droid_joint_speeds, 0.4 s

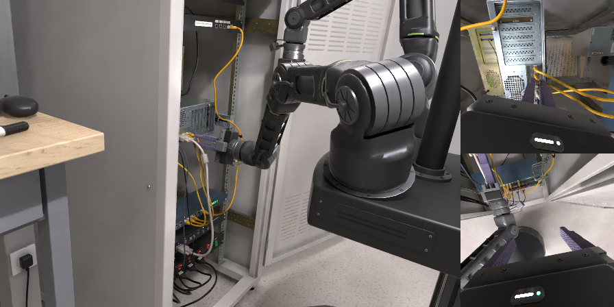R joints 4 6 -4 117 -23 57 5, 427 -299 888, 0 0 -100, 0 -100 0, 110. L joints -40 101 -8 60 45 -69 47, 686 -174 727, 100 0 -3, -3 28 -96, 13. Torso joints 477. Camera -50 819 1111, 49 -81 -33, -84 -54 8

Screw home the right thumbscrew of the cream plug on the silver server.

[0.00, 0.00, 0.00, 0.01, 0.00, -0.01, 0.00, 0.00, 0.21, -0.05, 0.30, 0.02, -0.29, -0.11, 1.73, 0.88, 0.004]
